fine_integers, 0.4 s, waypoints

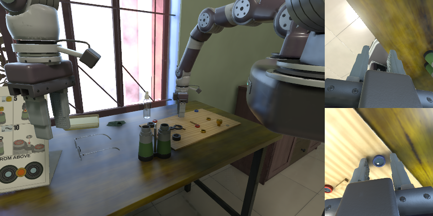R 480 -402 26, -1 0 -100, 56 -83 -1, 42. L 466 292 226, 0 0 -100, 25 -97 0, 36. Base. Camera 133 481 382, 44 -84 -33, -88 -47 3
47984,-40204,2614,-29985,-9211,80,4155,46611,29173,22590,31124,4030,-30,3614,0,0,0

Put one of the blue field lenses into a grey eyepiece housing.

48061,-40193,2567,-30081,-9210,97,155,46594,29208,22587,31136,3878,-42,3614,-21,19,0
